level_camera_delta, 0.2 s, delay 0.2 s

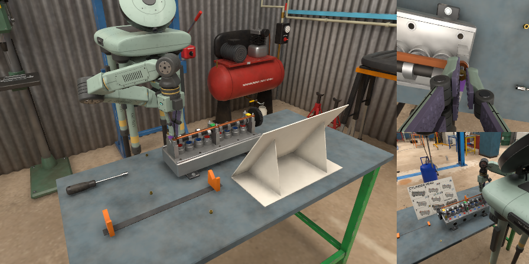R -106 456 879, -1 100 0, -75 0 -66, 6. Base. Camera 652, -1 47 88, 100 3 0

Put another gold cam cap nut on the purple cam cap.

R500503500500500500498 B500500500
